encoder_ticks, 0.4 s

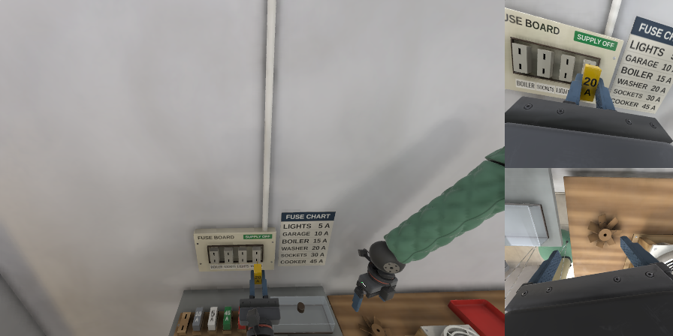R joints -27 127 -25 134 75 -27 54, 413 -527 1024, 0 0 -100, 0 -100 0, 110. L joints 43 19 -94 127 -60 -88 80, 528 -153 1139, 95 -24 21, -24 -97 0, 24. Torso joints 868. Camera 150 -31 1668, 90 -25 -35, -27 -96 0
1739,3498,1765,3577,2907,1737,2665,110,2538,2269,977,3493,1369,1043,2955,24,868

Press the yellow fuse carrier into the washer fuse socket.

1741,3499,1764,3578,2909,1737,2664,110,2557,2266,993,3467,1396,1062,2972,0,867
